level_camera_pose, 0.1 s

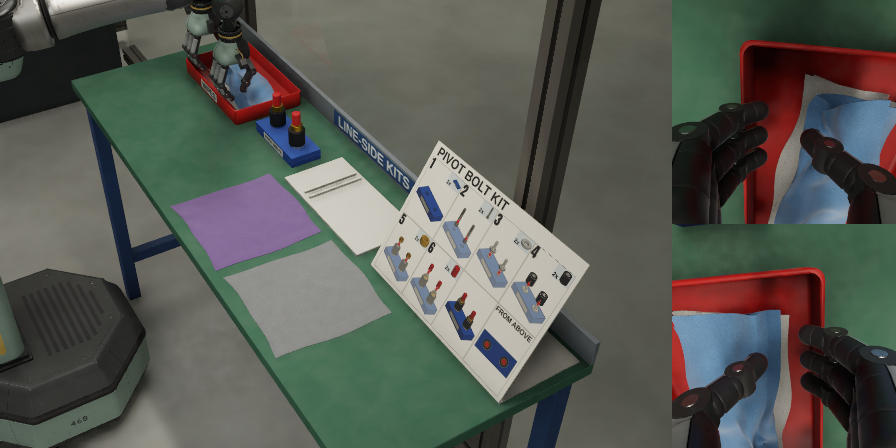R -260 1159 1930, 0 100 0, -87 0 -50, 26, tips 0 -23 145, 23 21 146, 0 21 147, -23 21 146. L -349 1159 2084, -1 100 0, 86 1 52, 26, tips 0 23 145, 23 -21 146, 0 -21 147, -23 -21 147. Base. Camera 1224, 0 64 77, 100 0 0
R435790733500600500413500450026t500500500i500500500m500500500r500500500 L413790771499600500586501552026t500500500i500500500m500500500r500500500 B500500500

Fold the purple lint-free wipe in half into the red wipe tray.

R434789732500600500413500450026 L412789771499600499586501552027i500501500
